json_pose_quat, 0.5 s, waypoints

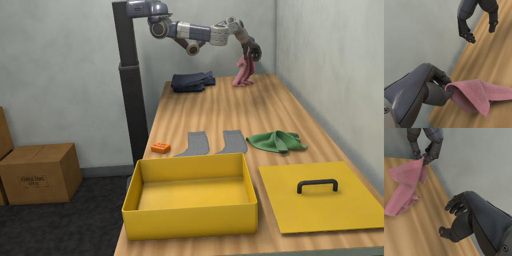R 601 -23 191, 0 0 -100, 90 43 0, 41, tips 14 19 124, 21 75 125, 4 75 125, -13 76 122, -28 77 110. L 643 167 193, 7 -7 -100, -69 71 -10, 0, tips 16 -44 122, 22 -58 125, 4 -57 124, -13 -54 121, -28 -55 109. Base. Camera -9 -2071 639, 10 92 -38, 99 -14 -8
{"right": {"position": [0.601, -0.023, 0.191], "rotation": [0.001, 0.534, 0.845, 0.000], "gripper": 0.041, "thumb": [0.014, 0.019, 0.124], "index": [0.021, 0.075, 0.125], "middle": [0.004, 0.075, 0.125], "ring": [-0.013, 0.076, 0.122], "little": [-0.028, 0.077, 0.110]}, "left": {"position": [0.643, 0.167, 0.193], "rotation": [0.017, -0.376, 0.925, -0.046], "gripper": 0.000, "thumb": [0.016, -0.044, 0.122], "index": [0.022, -0.058, 0.125], "middle": [0.004, -0.057, 0.124], "ring": [-0.013, -0.054, 0.121], "little": [-0.028, -0.055, 0.109]}, "base": [0.000, 0.000, 0.000]}

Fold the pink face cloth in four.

{"right": {"thumb": [0.015, 0.019, 0.124], "ring": [-0.012, 0.076, 0.122]}, "left": {"position": [0.624, 0.155, 0.220], "rotation": [0.015, -0.386, 0.922, -0.039], "thumb": [0.017, -0.056, 0.117], "index": [0.021, -0.047, 0.121], "middle": [0.004, -0.056, 0.123]}}
